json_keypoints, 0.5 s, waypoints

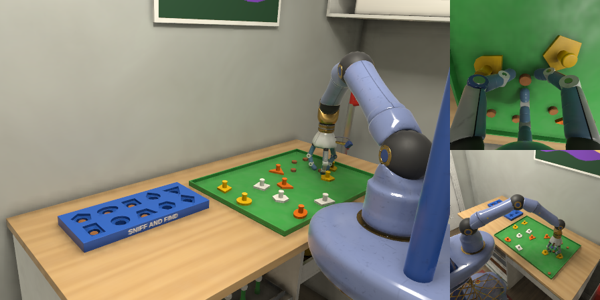R 501 -386 21, -1 -1 -100, 28 96 -1, 36, tips 0 -26 147, 22 13 147, -22 13 147. Base. Camera -253 854 553, 68 -66 -32, -68 -73 5
{"arm": {"points": [501.6, -384.5, 141.1, 493.0, -412.6, 21.5, 508.9, -359.1, 20.8], "thumb": [0.0, -26.1, 146.7], "index": [22.3, 13.0, 146.8], "middle": [-22.4, 12.5, 146.7]}, "base": [0.0, 0.0, 0.000]}

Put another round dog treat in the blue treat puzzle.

{"arm": {"points": [501.8, -384.5, 140.1, 495.1, -405.6, 20.4, 506.9, -366.1, 19.9], "thumb": [0.0, -17.7, 144.8], "index": [13.5, 7.5, 144.3], "middle": [-14.2, 7.6, 143.8]}, "base": [0.0, -0.2, 0.000]}
